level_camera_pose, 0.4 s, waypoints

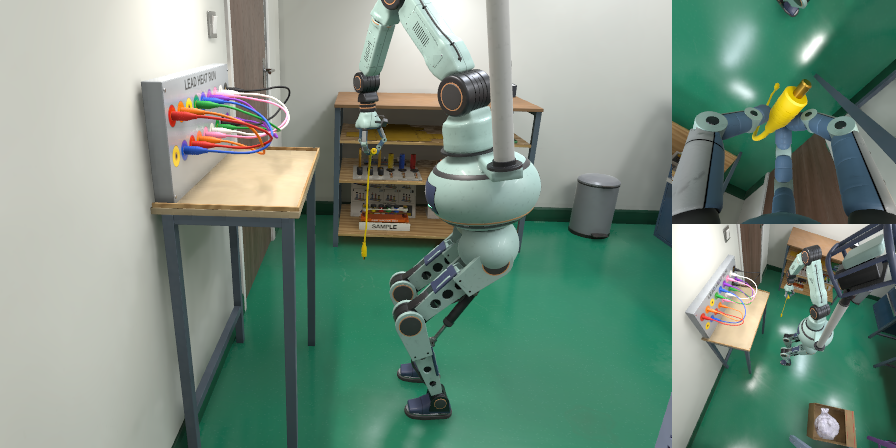R 132 433 1865, 8 100 -4, -99 8 -10, 12, tips 0 -23 144, 7 7 141, -8 4 141. Base. Camera 1245, 1 36 93, 100 -1 0
R533608716508600496401508490012t500500500i500500500m500500500 B500500500

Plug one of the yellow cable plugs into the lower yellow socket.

R533599716508600496401508490000t500526484i501483496m501487495
